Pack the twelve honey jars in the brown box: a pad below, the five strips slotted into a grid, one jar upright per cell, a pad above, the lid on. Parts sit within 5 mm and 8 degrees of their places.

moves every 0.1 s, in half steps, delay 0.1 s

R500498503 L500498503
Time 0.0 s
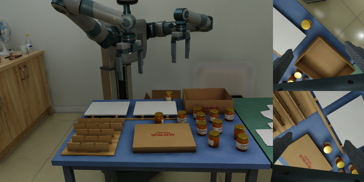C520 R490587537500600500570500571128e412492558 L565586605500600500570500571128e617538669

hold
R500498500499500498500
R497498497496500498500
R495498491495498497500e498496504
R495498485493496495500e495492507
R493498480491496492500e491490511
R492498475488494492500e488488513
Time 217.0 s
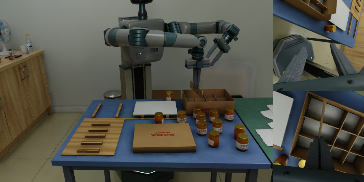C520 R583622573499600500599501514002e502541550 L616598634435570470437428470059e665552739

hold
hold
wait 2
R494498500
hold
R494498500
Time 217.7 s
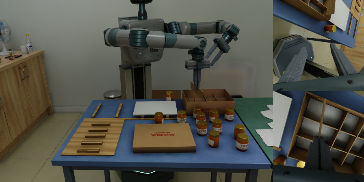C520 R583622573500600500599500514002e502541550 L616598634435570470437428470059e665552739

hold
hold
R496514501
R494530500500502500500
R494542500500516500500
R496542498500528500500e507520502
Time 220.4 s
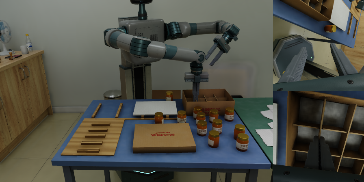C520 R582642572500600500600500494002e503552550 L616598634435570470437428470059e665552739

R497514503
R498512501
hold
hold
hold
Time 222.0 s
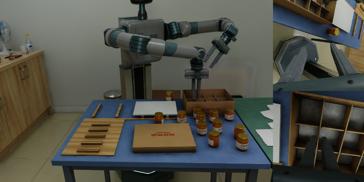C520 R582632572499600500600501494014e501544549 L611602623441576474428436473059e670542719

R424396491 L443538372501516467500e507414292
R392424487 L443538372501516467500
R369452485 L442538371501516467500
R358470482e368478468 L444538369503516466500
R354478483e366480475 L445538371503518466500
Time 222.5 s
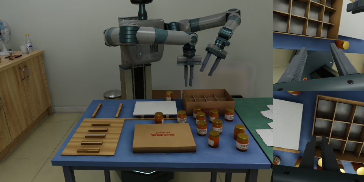C520 R565614570500600500600500494014e482534544 L601610598457588482414453481059e669527678

R354482483e360486480 L445536371503518466500
R352484484e358490487 L445536371504518468500
R352484484e353496494 L445536371505518469500
R351484483e349498502 L445536371507518468500
R354484483e349498511 L443536372507518468500
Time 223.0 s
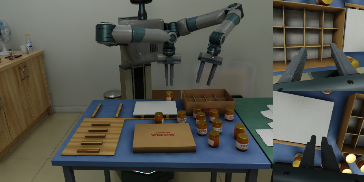C520 R537611566500600500600500494014e453532541 L591618572475596490404474491059e651521640

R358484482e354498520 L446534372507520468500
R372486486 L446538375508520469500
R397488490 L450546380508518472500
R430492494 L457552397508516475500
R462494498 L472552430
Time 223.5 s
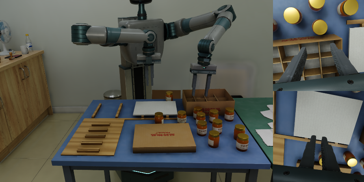C520 R511609562500600500600500494014e428532545 L580626547494600499400494503059e625526611

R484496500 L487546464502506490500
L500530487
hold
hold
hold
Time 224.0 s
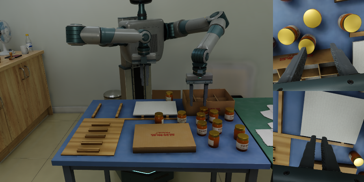C520 R508608562499600500600501494014e425532546 L578633540500600501400500507059e618531606

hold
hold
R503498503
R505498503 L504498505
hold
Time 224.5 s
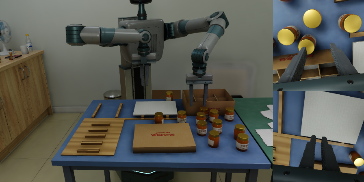C520 R508608562499600500600501494014e426532546 L577633540500600500400500507059e618531606

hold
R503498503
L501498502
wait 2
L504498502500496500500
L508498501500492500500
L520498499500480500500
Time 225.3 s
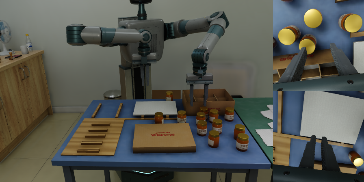C520 R508608562499600500600501494014e426532546 L578633540500600500400500506059e619531606

L530498495500470500500
L537506494500464500500
L538514492500464500500
L529528497500472500500
L517536499
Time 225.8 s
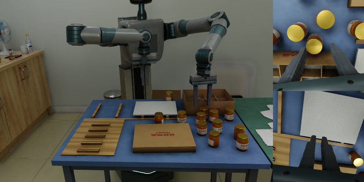C520 R508608562499600500600501494014e426532546 L584635538500600501401500486059e620532607

L508530501
hold
L501506502
L500500503499500498472
hold
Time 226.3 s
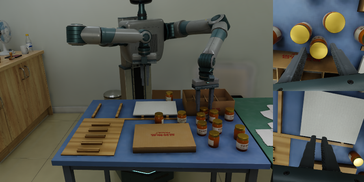C520 R508608562499600500600501494014e426532546 L585639538500600501402500481059e620535606

hold
hold
hold
hold
hold
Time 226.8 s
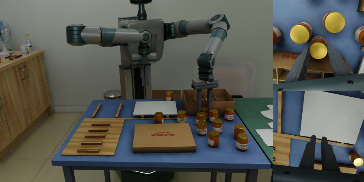C520 R508608562499600500600501494014e426532546 L585640538501600500402501481043e620535606

hold
L500482503e496488501
L501460502
L501420502
L501386504
L508362512500504500500
L515358527501510502500
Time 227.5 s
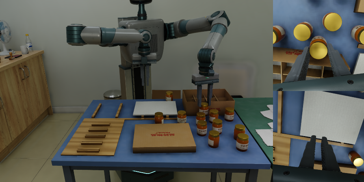C520 R508608562499600500600501494014e426532546 L585628538501600500402501481043e621525609

L535390557501524502500
L551430585501536502500
L568474608500546500500e589470582
L573500616500550500500e592486587
L574512618500552500500e591498588
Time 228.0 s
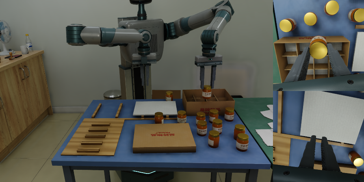C520 R508608562499600500600501494014e426532546 L593611551500600500400500501043e634515623

L569518615501550502500e584508586
L556514594501542502500
L541510570501532502500
L525504542
hold
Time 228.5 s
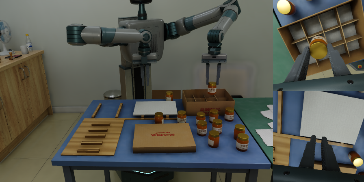C520 R508608562499600500600501494014e426532546 L605614569500600500405500530043e648516638

hold
hold
L500498503
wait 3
L497498503
hold
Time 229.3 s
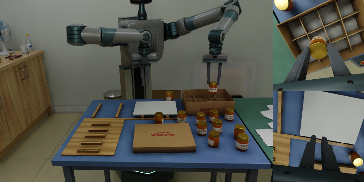C520 R508608562499600500600501494014e426532546 L606615571500600500405500532043e648516638

hold
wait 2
L500508503
L500522503
L500550503
L501572502
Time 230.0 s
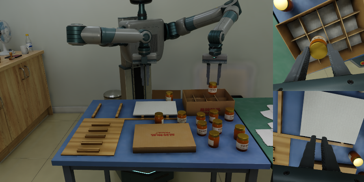C520 R508608562499600500600501494014e426532546 L606617571500600500405500532043e648518637

L500590500
L500594500e495554470
L498580501
L500556503
L498530504
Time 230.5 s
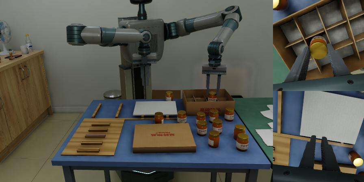C520 R508608562499600500600501494014e426532546 L606634571500600501405500532043e648527633

L500512503
hold
hold
hold
hold
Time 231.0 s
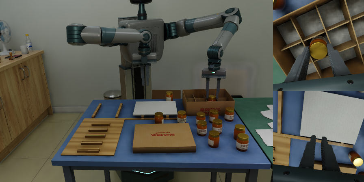C520 R508608562499600500600501494014e426532546 L606637571500600500405500532043e648528632

hold
L500500503500500500510
L500500503500500500505
hold
hold
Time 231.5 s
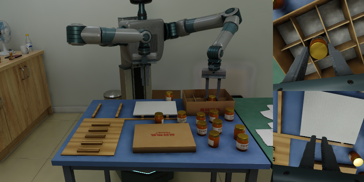C520 R508608562499600500600501494014e426532546 L606637571500600500405500532048e648528632

L500490503
L498476501
L499450498
L499418496
L494408474500500500503
L482424436
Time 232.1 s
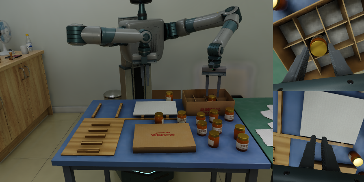C520 R508608562499600500600501494014e426532546 L606629570500600500405500532048e648523634

L474458401e440496433
L469490377
L466510368500502500505
L466520368
L468528373
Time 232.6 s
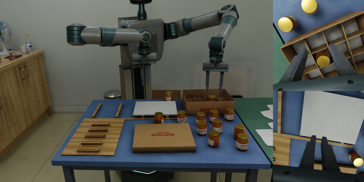C520 R508608562499600500600501494014e426532546 L601623550500600501405499533056e635526619

L470540381
L475548403
L482550436
L493540467496500498503
R501498504 L498524488
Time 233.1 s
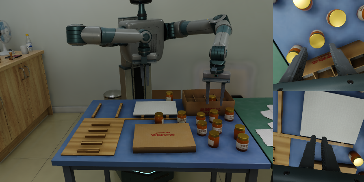C520 R508608562499600500600501494014e426532546 L596631529500600502406499533056e621538606

hold
hold
hold
hold
hold
hold
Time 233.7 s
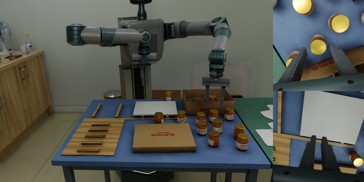C520 R508608562499600500600501494014e426532546 L596633528500600500406500533059e621538606

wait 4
L503496503
hold
hold
L500510503
L500522503
L500534503
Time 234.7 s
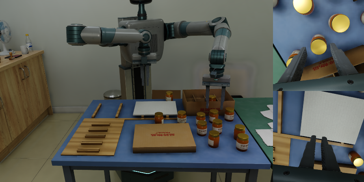C520 R508608562499600500600501494014e426532546 L596634529500600500406500533059e621539606

L501536504
L501528504
hold
hold
L500498503500500500472
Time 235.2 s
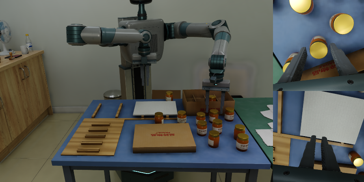C520 R508608562499600500600501494014e426532546 L596639529500600500406500533059e620542605

hold
hold
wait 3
L500484503
L500466503
L501432502
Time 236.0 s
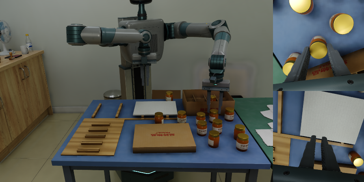C520 R508608562499600500600501494014e426532546 L596638529500600500406500533043e620542606

L503404503
L501380504e499430511
L499370514e502424514
L495382541
L491404573
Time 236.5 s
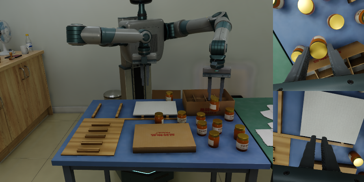C520 R508608562499600500600501494014e426532546 L596617530500600500406500533043e622528609

L488444603
L486476622
L484502635
L483512638
L484516635e551474559
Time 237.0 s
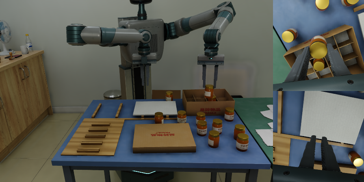C520 R508608562499600500600501494014e426532546 L593611552501600499406501533043e635517622

L483516628
L486514604
L490508577
L495504546
L497502524
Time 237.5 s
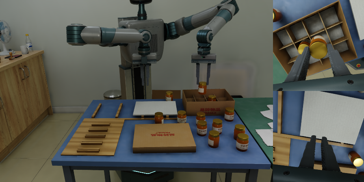C520 R508608562499600500600501494014e426532546 L591614571500600500406500533043e641513631

hold
hold
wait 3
L500508503
L500522503
L500550503
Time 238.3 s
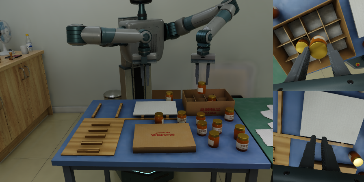C520 R508608562499600500600501494014e426532546 L590615572500600500406500533043e642514631

L498574501
L498592501e494552468
L498594501
L500578503
L500556503
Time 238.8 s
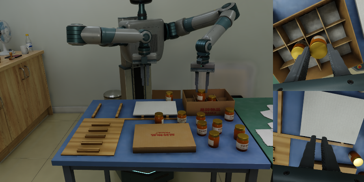C520 R508608562499600500600501494014e426532546 L590631572500600500406500533043e641523626

L500532503
hold
hold
hold
hold
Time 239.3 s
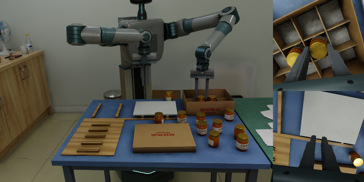C520 R508608562499600500600501494014e426532546 L590637572500600500406500533043e641526625

hold
hold
L500498503500500500510
L500498503500500500505
hold
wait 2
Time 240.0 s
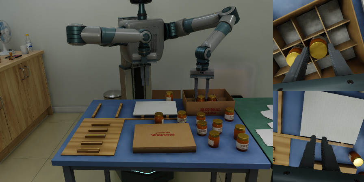C520 R508608562499600500600501494014e426532546 L590636572500600500406500533048e641526625

hold
L500488503
L500472503
L503444497500498500500
L508410491
L524406466500494500503
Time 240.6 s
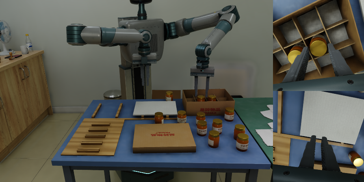C520 R508608562499600500600501494014e426532546 L591630572500600500405500532048e641522627

L545428433500488500500e492480499
L564466403500482500503e482508479
L577498384500478500500
L583516379500478500503
L585522378499478498500
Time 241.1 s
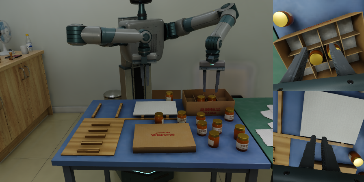C520 R508608562499600500600501494014e426532546 L602622554500600501402499522056e639523624

L582528380499478498500
L579536383499478498500
L566544404499482498500
L545550435
L524544466496494498503
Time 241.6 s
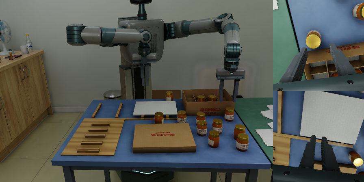C520 R508608562499600500600501494014e426532546 L617630532499600502400499508056e630537613

hold
L504512499
hold
hold
hold
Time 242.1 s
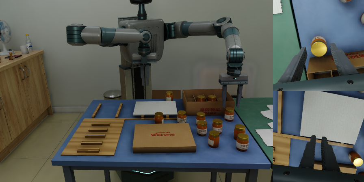C520 R508608562499600500600501494014e426532546 L618633531500600500400500507059e629540612

hold
hold
L500510503
L500522503
L500534503
L500534503
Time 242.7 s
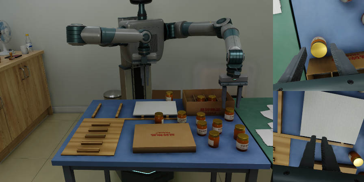C520 R508608562499600500600501494014e426532546 L618636531500600500400500507059e629542611

L501524502
L501512502
hold
L500500503500500500471
hold
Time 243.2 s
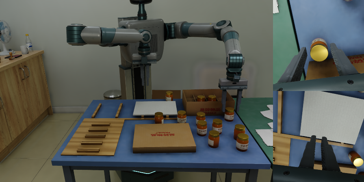C520 R508608562499600500600501494014e426532546 L618640530500600500400500507043e629544611

hold
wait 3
L500484503
L500464503
L500428503
L500396503e497440505
